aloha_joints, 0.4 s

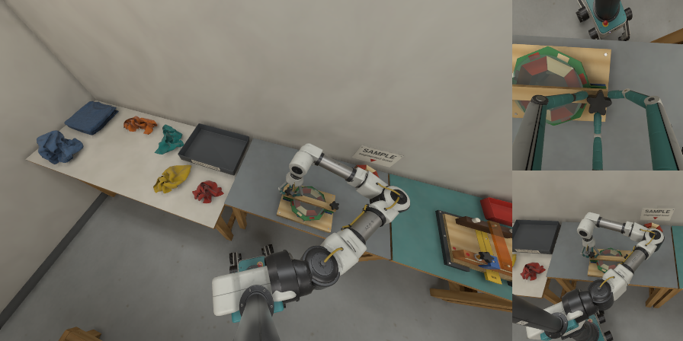R joints 81 70 -78 119 -92 94 -165, 397 -273 133, 0 0 -100, 84 55 0, 44, tips 0 -28 199, 25 15 199, -25 14 199. Torso joints 404. Base. Camera 53 -23 1043, 49 -9 -87, -19 -98 0
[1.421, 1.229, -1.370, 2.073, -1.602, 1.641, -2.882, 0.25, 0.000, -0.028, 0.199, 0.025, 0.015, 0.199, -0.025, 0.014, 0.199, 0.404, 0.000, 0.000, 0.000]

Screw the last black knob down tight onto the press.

[1.422, 1.234, -1.379, 2.084, -1.602, 1.632, -2.379, 0.12, 0.000, -0.021, 0.197, 0.016, 0.010, 0.197, -0.015, 0.008, 0.196, 0.406, 0.000, 0.000, 0.000]
